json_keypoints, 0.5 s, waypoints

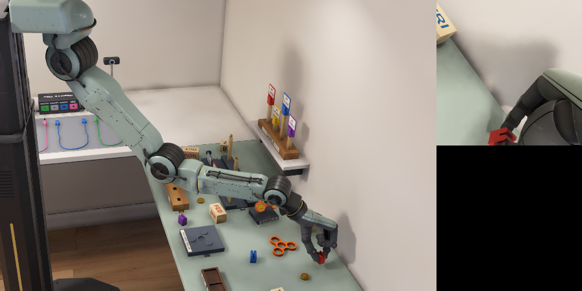R 806 -311 829, 15 -35 -92, 98 21 8, 3, tips 19 39 148, 23 70 150, 8 52 82, -13 48 73. Base. Camera 259 -1563 1945, 14 85 -50, 99 -13 6
{"arm": {"points": [788.0, -268.9, 939.5, 794.4, -313.4, 827.6, 816.7, -308.7, 829.4], "thumb": [18.6, 39.1, 147.8], "index": [23.1, 69.7, 150.2], "middle": [8.3, 52.3, 82.0], "ring": [-13.3, 48.1, 72.9]}, "base": [0.0, 0.0, 0.000]}

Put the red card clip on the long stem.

{"arm": {"points": [787.9, -268.3, 953.1, 795.7, -312.5, 841.4, 815.2, -308.4, 842.9], "thumb": [22.6, 60.0, 140.9], "index": [25.6, 49.3, 142.0], "middle": [8.4, 53.4, 75.9], "ring": [-13.3, 49.3, 69.0]}, "base": [0.2, 0.0, 0.000]}
